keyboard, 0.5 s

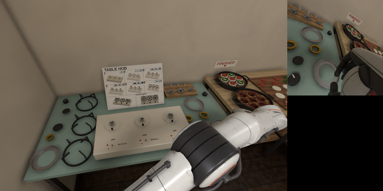R 486 665 455, 0 100 -1, 36 1 93, 7, tips 25 46 154, 25 87 156, 9 62 105, -14 57 93, -31 56 84. Base. Camera 762, 0 67 74, 100 0 0

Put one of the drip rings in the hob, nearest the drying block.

> d1 f30 w1 e1 z2
